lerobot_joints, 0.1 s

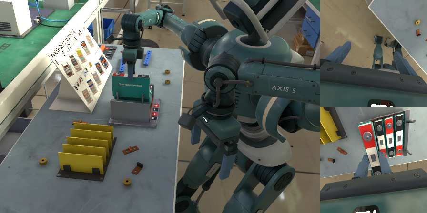R joints 120 92 -104 136 -80 102 75, 281 -349 213, 1 -1 -100, -51 -86 1, 27. L joints -14 128 38 122 131 -86 48, 329 256 330, 0 0 -100, 0 -100 0, 110. Torso joints 384. Base. Camera 674 681 824, -37 -73 -57, -90 43 4
{"right_j1.pos": 119.5, "right_j2.pos": 92.4, "right_j3.pos": -103.9, "right_j4.pos": 136.1, "right_j5.pos": -80.3, "right_j6.pos": 101.8, "right_j7.pos": 75.2, "right_grip.pos": 24, "left_j1.pos": -14.2, "left_j2.pos": 127.5, "left_j3.pos": 37.7, "left_j4.pos": 121.7, "left_j5.pos": 130.5, "left_j6.pos": -85.7, "left_j7.pos": 47.5, "left_grip.pos": 100, "t1.pos": 383.7, "forward.pos": 0.0, "left.pos": 0.0, "turn_left.pos": 0.0}

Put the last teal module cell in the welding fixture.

{"right_j1.pos": 119.2, "right_j2.pos": 92.4, "right_j3.pos": -104.0, "right_j4.pos": 136.3, "right_j5.pos": -80.6, "right_j6.pos": 101.5, "right_j7.pos": 75.4, "right_grip.pos": 0, "left_j1.pos": -14.1, "left_j2.pos": 127.4, "left_j3.pos": 37.7, "left_j4.pos": 121.8, "left_j5.pos": 130.5, "left_j6.pos": -85.7, "left_j7.pos": 47.5, "left_grip.pos": 100, "t1.pos": 384.0, "forward.pos": -0.2, "left.pos": 0.0, "turn_left.pos": 0.0}
